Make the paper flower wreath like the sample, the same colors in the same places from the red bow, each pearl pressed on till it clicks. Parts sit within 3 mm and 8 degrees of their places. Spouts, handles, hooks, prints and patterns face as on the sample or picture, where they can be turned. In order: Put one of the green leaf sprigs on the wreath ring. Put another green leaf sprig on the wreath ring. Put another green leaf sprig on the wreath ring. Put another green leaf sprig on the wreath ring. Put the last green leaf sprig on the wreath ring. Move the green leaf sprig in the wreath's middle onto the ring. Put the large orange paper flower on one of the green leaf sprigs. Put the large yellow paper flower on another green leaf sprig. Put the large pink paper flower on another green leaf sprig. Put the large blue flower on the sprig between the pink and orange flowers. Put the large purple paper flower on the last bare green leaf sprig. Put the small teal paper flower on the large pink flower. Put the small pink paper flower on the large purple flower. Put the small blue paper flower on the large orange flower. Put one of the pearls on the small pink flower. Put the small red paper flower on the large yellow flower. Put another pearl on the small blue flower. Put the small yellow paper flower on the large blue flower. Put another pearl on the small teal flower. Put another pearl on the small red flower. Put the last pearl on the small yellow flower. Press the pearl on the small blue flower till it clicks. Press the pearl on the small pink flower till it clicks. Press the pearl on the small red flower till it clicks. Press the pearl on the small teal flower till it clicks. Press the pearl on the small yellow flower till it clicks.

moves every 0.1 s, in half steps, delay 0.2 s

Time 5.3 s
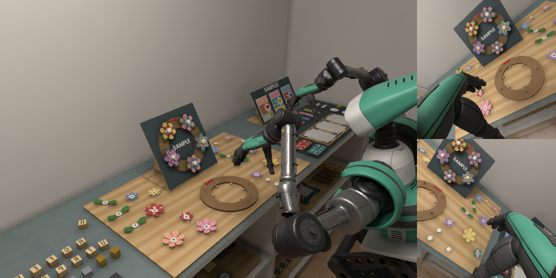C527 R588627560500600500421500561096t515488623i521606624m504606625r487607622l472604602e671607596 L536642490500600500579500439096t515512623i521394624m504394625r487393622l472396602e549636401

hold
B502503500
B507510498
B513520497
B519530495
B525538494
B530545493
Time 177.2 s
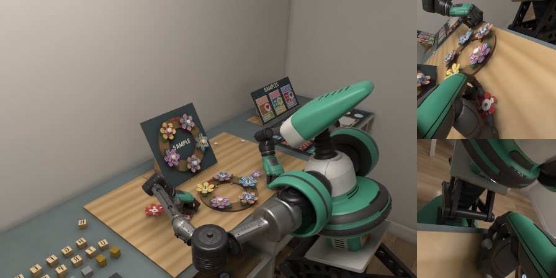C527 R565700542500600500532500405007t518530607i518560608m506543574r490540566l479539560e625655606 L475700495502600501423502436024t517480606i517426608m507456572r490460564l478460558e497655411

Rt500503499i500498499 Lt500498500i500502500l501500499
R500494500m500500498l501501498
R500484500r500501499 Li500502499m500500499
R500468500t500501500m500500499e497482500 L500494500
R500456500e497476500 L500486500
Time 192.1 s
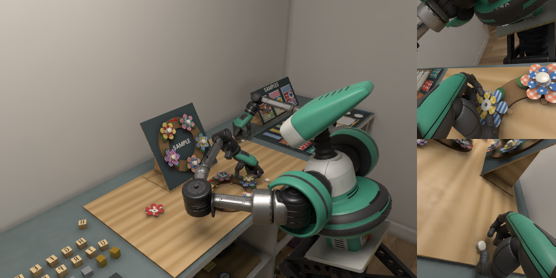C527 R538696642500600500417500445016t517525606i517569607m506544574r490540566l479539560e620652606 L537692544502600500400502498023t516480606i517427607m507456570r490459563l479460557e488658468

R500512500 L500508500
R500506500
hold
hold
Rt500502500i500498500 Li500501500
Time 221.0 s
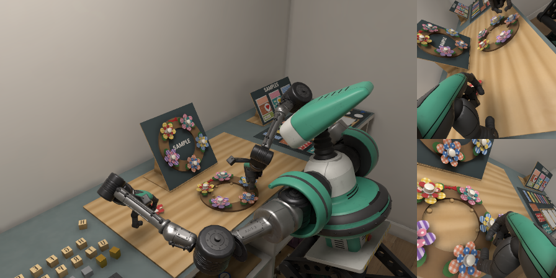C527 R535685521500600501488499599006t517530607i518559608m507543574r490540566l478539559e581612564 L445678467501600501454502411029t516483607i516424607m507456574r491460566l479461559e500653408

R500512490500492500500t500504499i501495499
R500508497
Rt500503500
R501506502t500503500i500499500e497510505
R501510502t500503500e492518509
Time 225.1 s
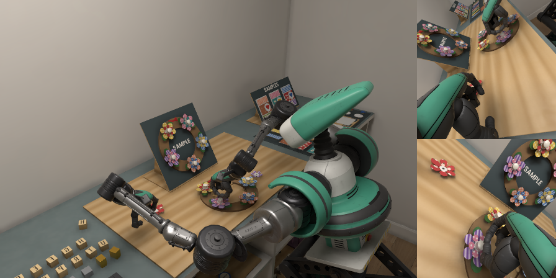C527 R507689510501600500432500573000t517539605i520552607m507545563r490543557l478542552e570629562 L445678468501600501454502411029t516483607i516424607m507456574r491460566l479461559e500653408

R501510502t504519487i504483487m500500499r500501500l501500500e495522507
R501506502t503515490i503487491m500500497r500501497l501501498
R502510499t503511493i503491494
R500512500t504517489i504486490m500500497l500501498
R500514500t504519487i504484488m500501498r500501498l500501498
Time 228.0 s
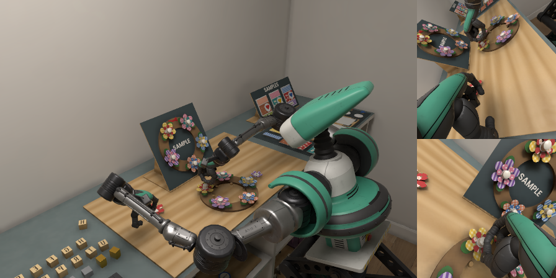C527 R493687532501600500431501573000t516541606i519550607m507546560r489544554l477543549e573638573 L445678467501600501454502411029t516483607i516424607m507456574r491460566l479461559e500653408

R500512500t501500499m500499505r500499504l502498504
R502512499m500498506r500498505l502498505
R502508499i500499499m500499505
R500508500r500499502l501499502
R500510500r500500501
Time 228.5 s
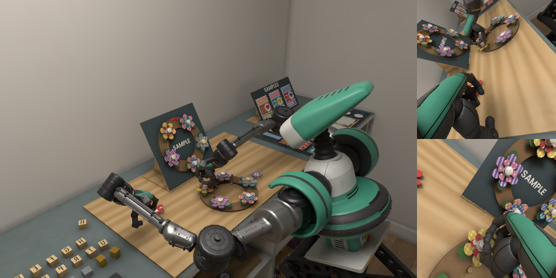C527 R492691533500600500432500573000t517540605i520552607m507544565r490542558l478541553e573639574 L445678467501600501454502411029t516483607i516424607m507456574r491460566l479461559e500653408

R502512499t501505498i500496498m499500501r500500501l500499501
R502516499t502513494i502489494l500500501
R502516499t503519488i503483489m500500499r500500499l500501499
R502518499t504519488i504482489m500500497r500501498
R503522500t504519488r500501497l500501498
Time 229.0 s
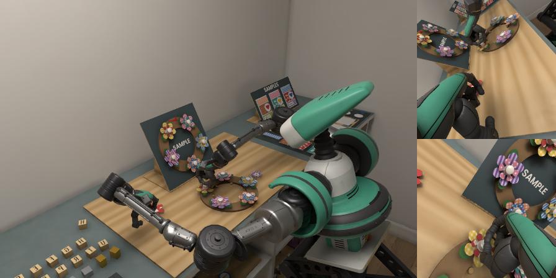C527 R492691533500600500432500573000t517541604i520551605m506544568r490542560l478540554e573639574 L446678467501600501454502411029t516483607i516424607m507456574r491460566l479461559e500653408

R503524500m500500497l500501498
R503528500t504520488m500501498r500501498
R503530500
Rm500501499
Rr500500499
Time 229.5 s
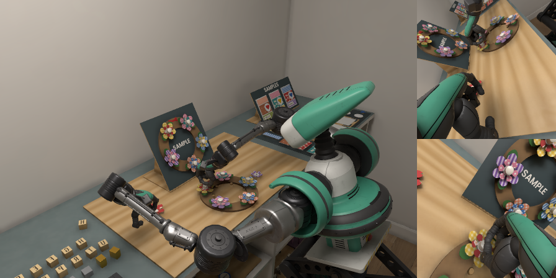C527 R492691533498600500432499573000t517541604i520551605m506545563r490543556l478542551e573640574 L446678467501600501454502411029t516483607i516424607m507456574r491460566l479461559e500653408

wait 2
R503512500l500500499
R503496500
R503486500i504481487
R505480503
R514478511t504520485l501500500
R523482525
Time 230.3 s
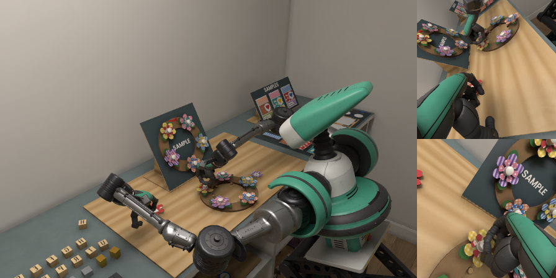C527 R492690533501600500431500573000t516541606i519551607m506545563r490543556l478542551e573639574 L445678468501600501454502411029t516483607i516424607m507456574r491460566l479461559e499653408

R534488542e536488541
R543494553e546490550
R551498559t504520486e553498555
R554502560t504518487i504483487m500500499r500501499e557500554
R544506551t503513491i503488491m500501497r500501498l500501498
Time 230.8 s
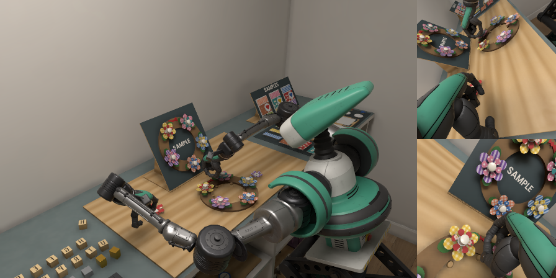C527 R501686543500600500431500573000t516541606i520550607m506545563r490543556l478542551e583637585 L445678467501600501454502411029t516483607i516424607m507456574r491460566l479461559e500653408

R534510539t502508494i502492494
R522512524t501503497i501497497r500501498
R510512512t501499499i501500500
R504514505i501501500m500499503r500499502l501499502
R500514500m500498505r500498504l501498504
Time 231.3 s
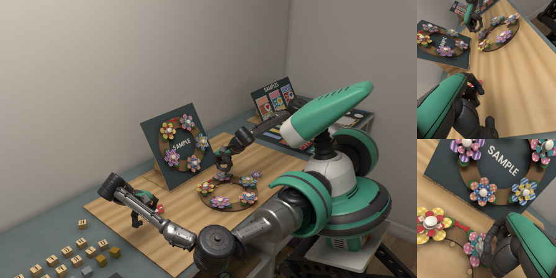C527 R510688554500600500431500573000t516540606i519551607m506546560r490544554l478543549e593638593 L445678467501600501454502411029t516483607i516424607m507456574r491460566l479461559e500653408

R500510500m500498506r500498505l501498504
R500508500t501504497i500496497m500499505r500499504l501499504
R500508500t502512492i502489492
R500510500t503519487i503483487m500501500r499500500l500500501
R502512499t504519487m500501498r499501498l500501498
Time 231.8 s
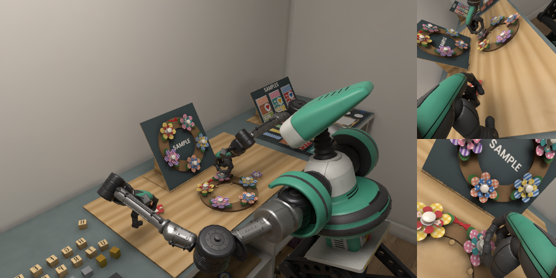C527 R511691555500600500431500573000t517540605i520551607m506544566r490542559l479541553e593639593 L445678467501600501454502411029t516483607i516424607m507456574r491460566l479461559e500653408

R502514499m500500497
R503516500i504483488m500500497r500501497
R503518500t504519488l500500499
R503522500t504520488l500500499
R503524500i504482488
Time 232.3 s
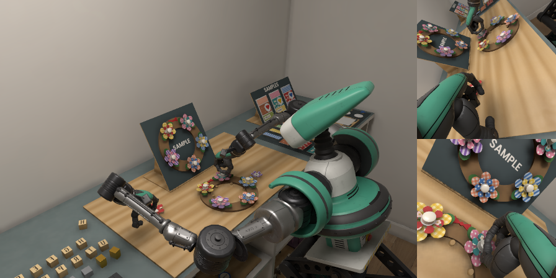C527 R510691555499600500432499573000t517541604i520551605m506544564r490543557l478542552e593640593 L446678467501600501454502411029t516483607i516424607m507456574r491460566l479461559e500653408

R503528500
hold
R503530500
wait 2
R503512500
R503496500
R503486500e499488496
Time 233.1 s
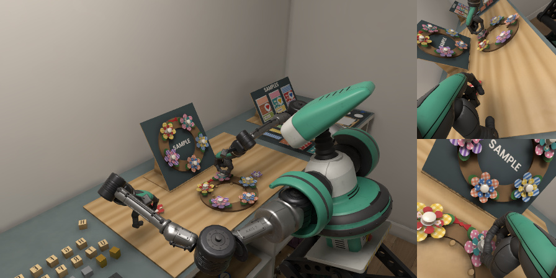C527 R510691555498600500432499573000t517541604i520551606m506545563r490543556l478542551e593640594 L446678467501600501454502411029t516483607i516424607m507456574r491460566l479461559e500653408

R506480498t504520486e503484497
R516478492500504500500i504482486e504486499
R533482486500506500500e508486501
R550488480500510500500
R562492475500512500500
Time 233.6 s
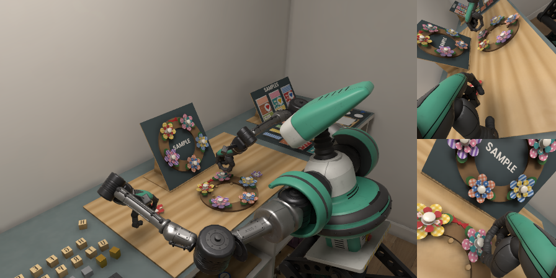C527 R514687553500600500433500574000t517541606i520551607m506545563r490543556l478542551e594637593 L445678467501600501454502411029t516483607i516424607m507456574r491460566l479461559e500653408

R571498470500512500500
R573502469500514500500t504518487i504483487m500501498r500501499l500501499e510488502
R564506474499512498500t503513491i503487491m500501497r500501498l500501498e509480498
R549510478500508497500t502509494i502492494r500501498e507472496
R530510486500506497500t501504497i501496497m500501497r500501498l500501498e501482494
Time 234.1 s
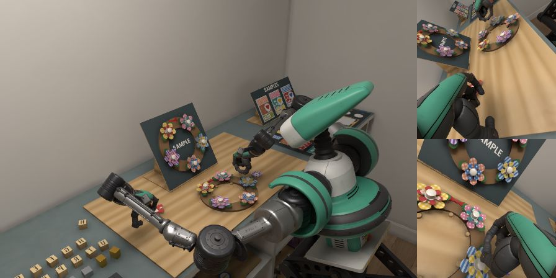C527 R531686546499600500442499581000t517541606i519551607m506545562r490543556l478542551e597635595 L445678467501600501454502411029t516483607i516424607m507456574r491460566l479461559e500653408

R515512493499504498500t501500499i501500500m500501499l500500499e497498497
R506512498t501499499i501501500m500499503r500499502l501499502
R503514500m500498506r500498504l501498504
R500512500m500498506r500498505l501498504
R500510500t501504498i501496498m500499505r500499504l501499504
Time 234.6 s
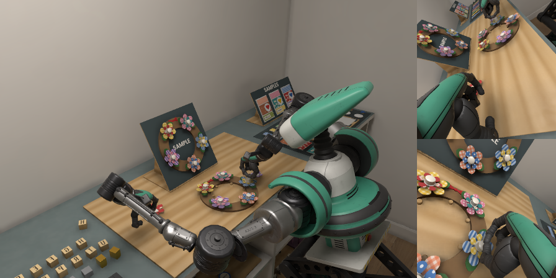C527 R536689544500600500445500583000t517540606i520552607m507545561r490543555l478542550e598632594 L445678467501600501454502411029t516483607i516424607m507456574r491460566l479461559e500653408

R500508500t502512492i502489492
R502510499t502515491i502487491m500501499r500501499l500501499
R502512499t504519487i503484488r500501497
R503514500m500500497
R503516500i504483488m500500498l500500498
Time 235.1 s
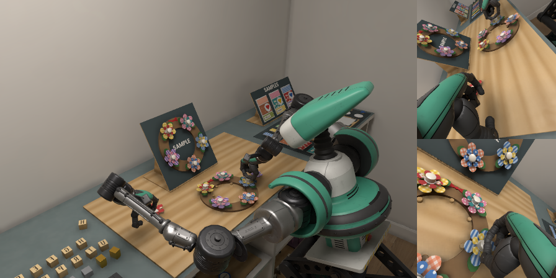C527 R536691544499600500445500583000t517541604i520551606m507545565r490543558l478541553e597633594 L445678467501600501454502411029t516483607i516424607m507456574r491460566l479461559e500653408

R503518500500500497500t504519488m500500498
R503522500t504520488r499500499
R502524499
R503526500i504482488
R503528500
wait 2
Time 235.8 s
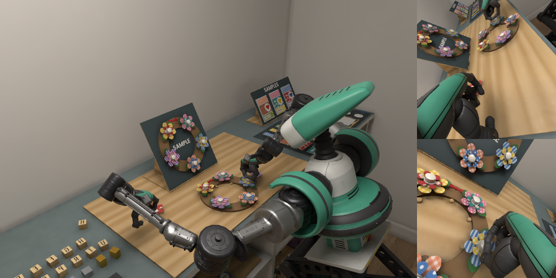C527 R536691544498600500445499584000t517540604i520551605m507545563r489543556l478541551e597633594 L446678467501600501454502411029t516483607i516424607m507456574r491460566l479461559e500653408

R502510499
R502494499
R503486500
R503476500
R502462506500496500500t503511498i501491498m500500502r500500502l501500501e517478502
R501454517500494500500t501490511i497515513m500500504r500499504l501498505
